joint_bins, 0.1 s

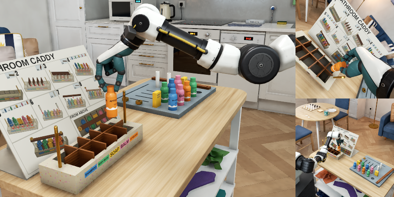R joints 63 -12 56 -10 -78 5, 719 -120 175, 0 0 -100, 100 3 0, 14, tips 15 33 124, 24 62 126, 6 60 125, -10 43 56, -22 42 51. Torso joints 294. Base. Camera 407 688 429, 23 -92 -32, -97 -24 -1

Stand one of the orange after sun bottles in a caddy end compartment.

128 128 127 128 129 128 1 128 128 128 128 128 128 128 128 128 128 128 128 128 128 128 128 128 128 128
